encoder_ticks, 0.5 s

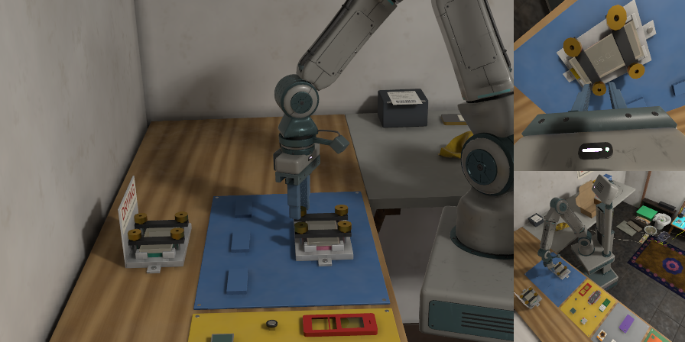R joints 34 18 50 129 -21 42 -143, 422 65 858, 0 0 -100, 11 99 0, 35. Torso joints 415. Camera 39 1336 1484, 32 -87 -38, -94 -33 -5
2436,2253,2618,3511,1810,2521,419,35,415

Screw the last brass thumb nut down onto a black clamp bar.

2381,2235,2552,3512,1848,2512,650,15,415
